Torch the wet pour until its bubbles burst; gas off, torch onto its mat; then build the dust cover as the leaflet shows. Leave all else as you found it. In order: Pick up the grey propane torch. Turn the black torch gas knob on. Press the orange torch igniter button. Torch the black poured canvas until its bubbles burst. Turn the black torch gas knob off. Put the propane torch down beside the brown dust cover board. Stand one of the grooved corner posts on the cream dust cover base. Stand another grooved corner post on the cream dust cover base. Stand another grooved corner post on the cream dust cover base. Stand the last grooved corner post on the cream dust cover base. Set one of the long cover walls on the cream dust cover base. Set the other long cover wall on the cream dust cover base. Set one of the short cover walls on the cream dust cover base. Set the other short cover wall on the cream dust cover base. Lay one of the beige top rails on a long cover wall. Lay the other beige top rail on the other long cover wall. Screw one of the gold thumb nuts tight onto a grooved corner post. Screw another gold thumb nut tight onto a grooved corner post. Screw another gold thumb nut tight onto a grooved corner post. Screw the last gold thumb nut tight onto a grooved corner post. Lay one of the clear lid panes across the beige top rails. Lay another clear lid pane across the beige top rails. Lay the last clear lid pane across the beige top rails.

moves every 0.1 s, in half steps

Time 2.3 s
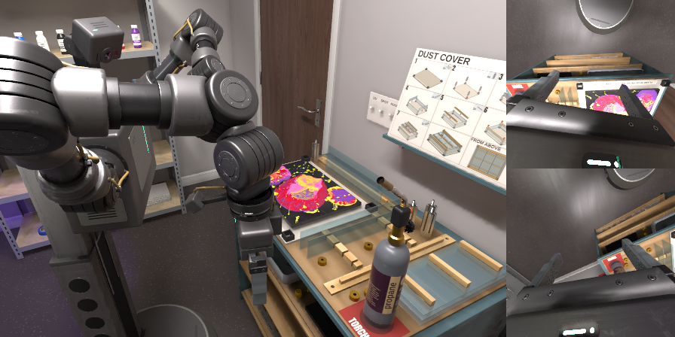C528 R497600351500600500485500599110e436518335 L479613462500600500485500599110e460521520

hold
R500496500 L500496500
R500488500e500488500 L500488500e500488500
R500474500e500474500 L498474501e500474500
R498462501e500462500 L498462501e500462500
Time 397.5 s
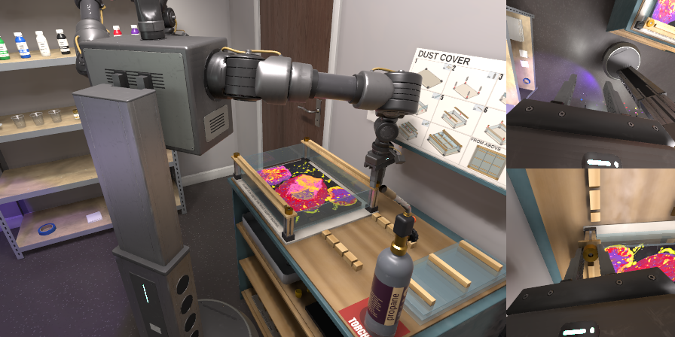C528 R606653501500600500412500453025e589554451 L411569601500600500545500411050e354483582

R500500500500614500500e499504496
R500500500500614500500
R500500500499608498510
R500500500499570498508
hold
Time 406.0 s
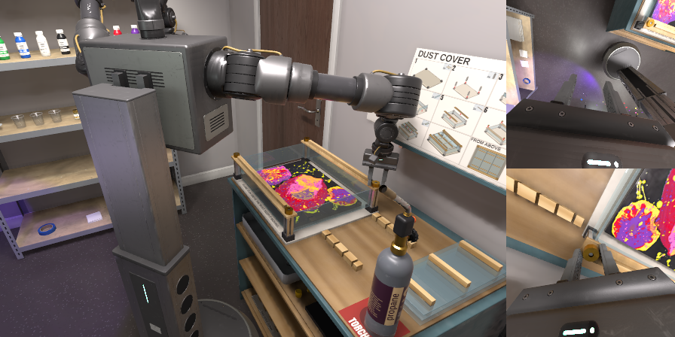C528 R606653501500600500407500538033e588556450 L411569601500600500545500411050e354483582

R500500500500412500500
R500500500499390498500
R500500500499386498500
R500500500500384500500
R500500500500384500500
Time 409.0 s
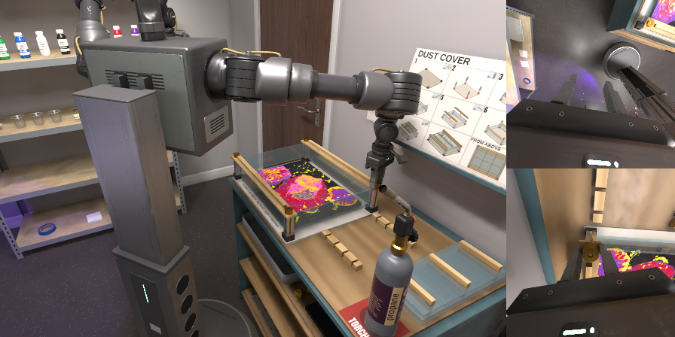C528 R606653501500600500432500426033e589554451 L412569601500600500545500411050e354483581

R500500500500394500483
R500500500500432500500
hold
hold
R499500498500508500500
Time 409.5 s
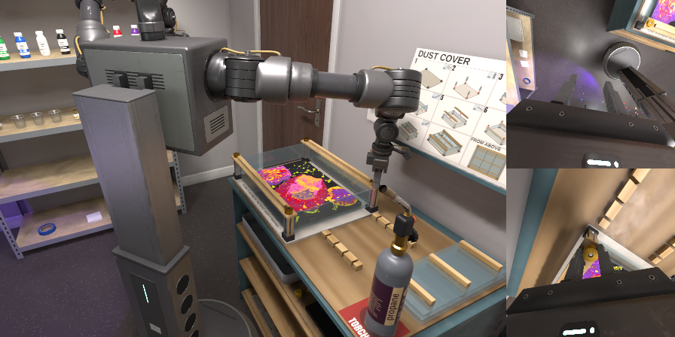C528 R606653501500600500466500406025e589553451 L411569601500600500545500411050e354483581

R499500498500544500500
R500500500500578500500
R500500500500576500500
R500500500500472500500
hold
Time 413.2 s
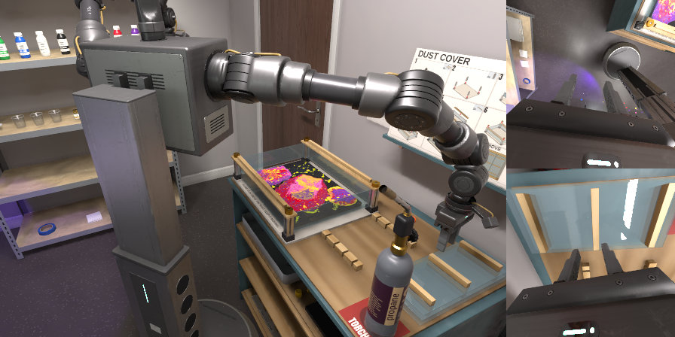C528 R631657422499600500415500447040e582547415 L412569601500600500545500411050e354483581

R513500439499530498500
R507498464499520498500
R502498482500510500500
hold
hold
hold
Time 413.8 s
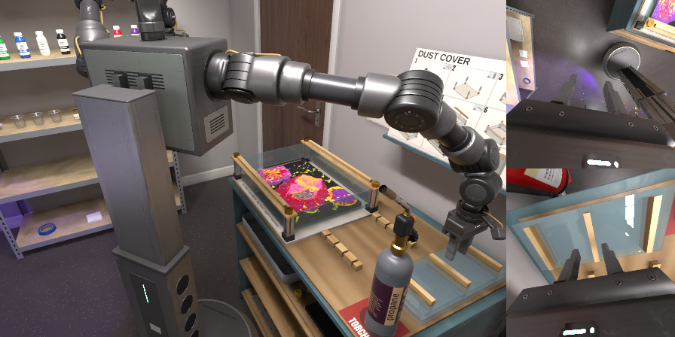C528 R632656415500600500409500458040e581548414 L412569601500600500545500411050e354483581

hold
hold
R498506501
R496518499
R494538500498502501500
R494556500
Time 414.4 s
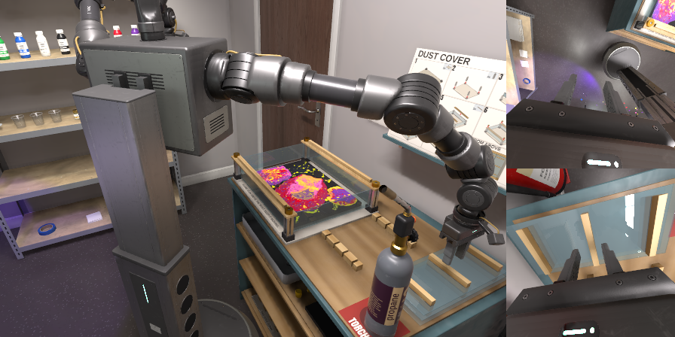C528 R631662415500600500409500458040e582550416 L411569601500600500545500411050e354483581

R496558499499502498500
R499548498
R500530500
R500516500500500500500
hold
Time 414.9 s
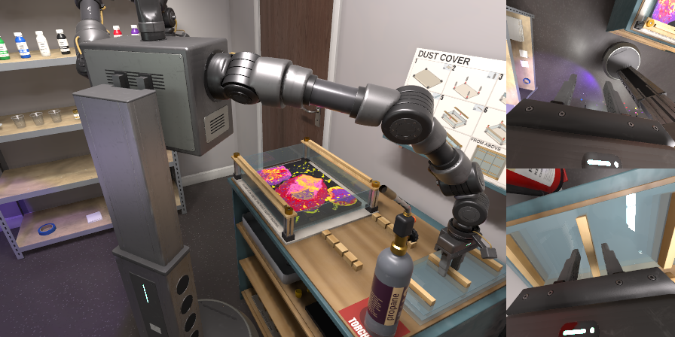C528 R631671415500600500409500459040e583557421 L412569601500600500545500411050e354483581

hold
hold
R500500500500500500467
hold
hold
hold
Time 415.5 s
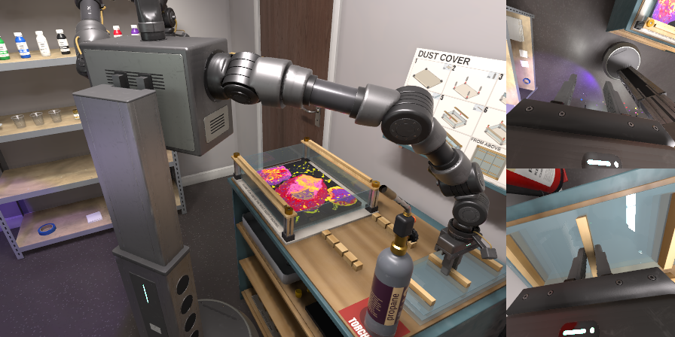C528 R631671415500600500409500459013e583557421 L412569601500600500545500411050e354483581

hold
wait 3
R498498501
R498494501
R496480501
R495462504
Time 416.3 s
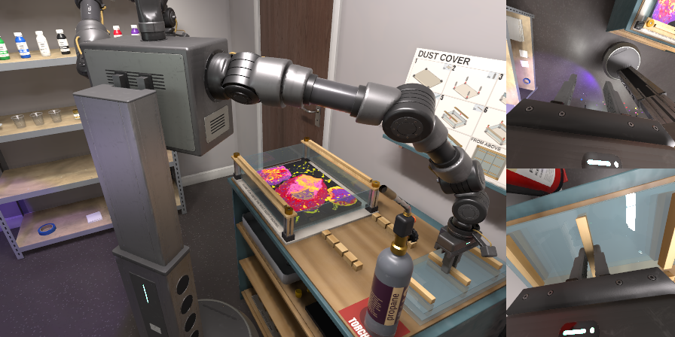C528 R631669416500600499409500459013e583556420 L412569601500600500545500411050e354483581

R491434510
R483412518
R476400534500496500500
R468402549500492500500
R459418567501478502500
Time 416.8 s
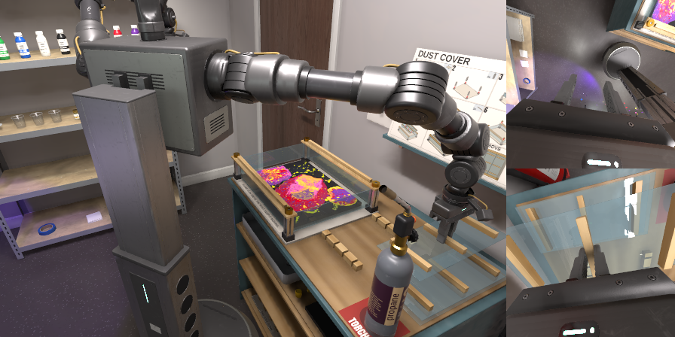C528 R625647424501600499411500455013e578541407 L411569601500600500545500411050e354483581

R450442583501464502500
R440466597501450502500
R434484603501440502500
R428494605501434502500
R427496607499432503500
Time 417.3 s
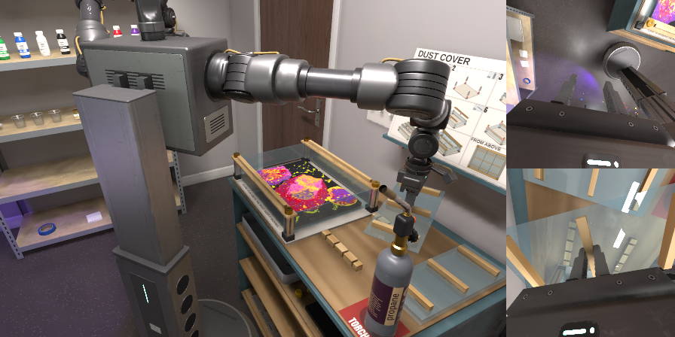C528 R608640449500600499445499417013e578539406 L412569601500600500545500411050e354483581

R427498607498432501500
R429498607500434500500
R426498605501432502500
R426496605501432502500
R429498607500432500500e528532583
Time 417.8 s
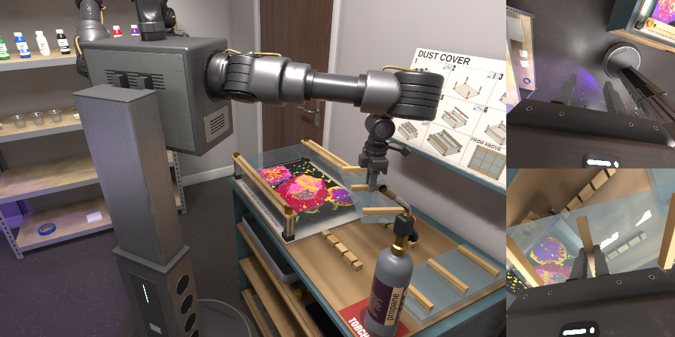C528 R589640477500600498505498400013e584547421 L412569601500600500545500411050e354483581

R429498607498432501500e526532601
R427496607498432501500e522528609
R424498606500432500500e517514617
R425496608500432500500e511494631
R429496607500434500500e502472643
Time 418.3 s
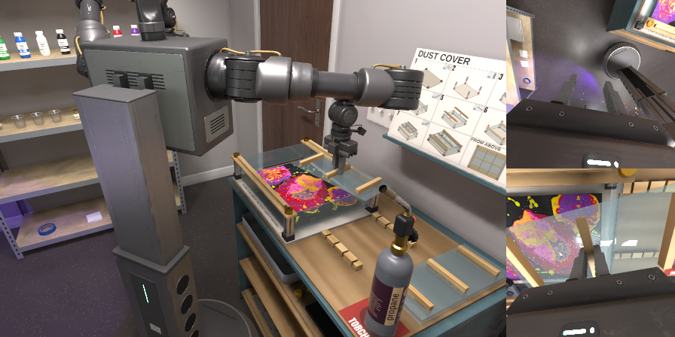C528 R569640506502600498563497422013e589551451 L412569601500600500545500411050e354483581

R428496605500432500500e492458644
R428496605500432500500e478460647
R429494607500432500500e468478636
R428496605500432500500e459490628
R426498605500432500500
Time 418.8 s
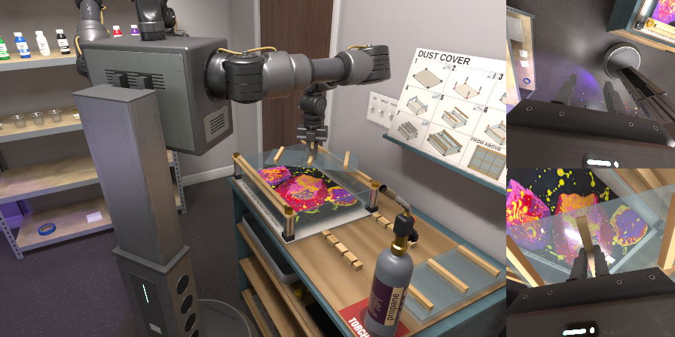C528 R550640534503600499597496475013e583544488 L411570601500600500545500411050e354483581

R428498605500432500500
R428494605500434500500
R429500602500436500500
R437510593502446499500
R445518580502456499500
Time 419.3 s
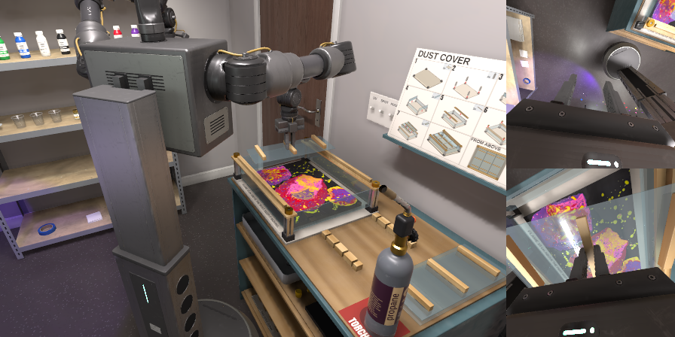C528 R533641560504600500595496531013e566545516 L411569601500600500545500411050e354484581

R460524556502472499500
R476526536503486501500
R491518516501494502500
R498508505
R498502501
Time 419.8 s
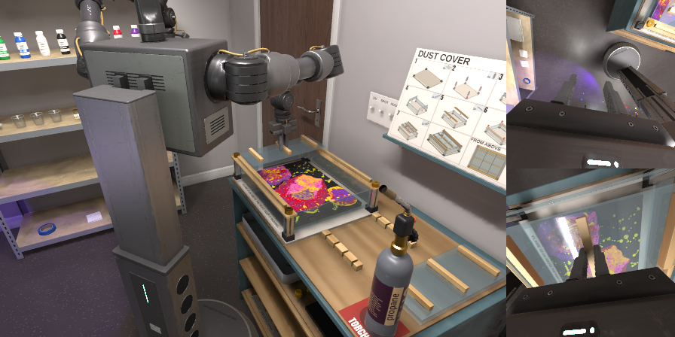C528 R528646567503600501591497541013e558548523 L412569601500600500545500411050e354484581

hold
hold
hold
hold
hold
R501504497
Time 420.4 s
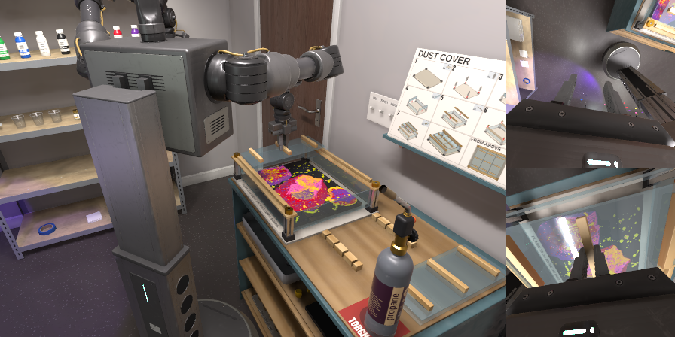C528 R528646567503600501591497541013e558548524 L412569601500600500545500411050e354484581

R499508498502500499500
R497510499
R496510499
R495510498
R495510498499500503500
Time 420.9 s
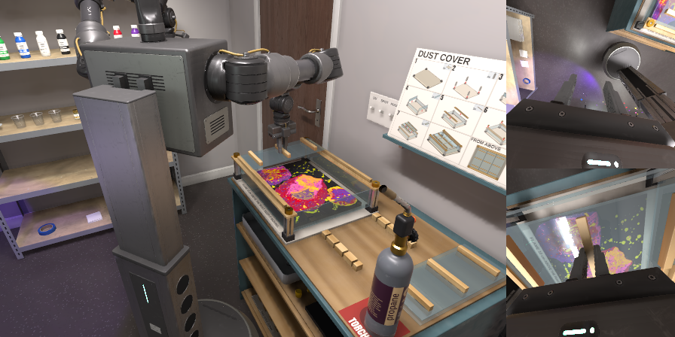C528 R527649567503600502591496541013e557550524 L411569601500600500545500411050e354484581

R497512499498500505500
R500512500
R501510502499500503500
R501508504
R499504504
